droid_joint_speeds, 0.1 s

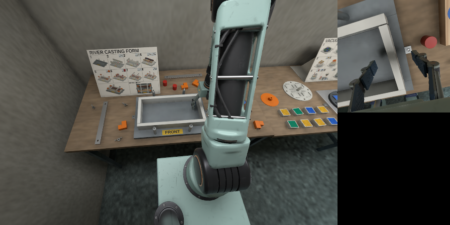R joints -1 33 -19 123 23 28 -36, 415 -109 914, 0 1 -100, 0 -100 -1, 91. Torso joints 430. Base. Head -5 58. Camera -11 129 1552, 53 -5 -85, -9 -100 0

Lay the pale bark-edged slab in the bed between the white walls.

[0.06, -0.09, -0.16, -0.35, -0.19, 0.45, 0.03, 0.34, 0.000, 0.000, 0.000, 0.00, 0.00, 0.00]
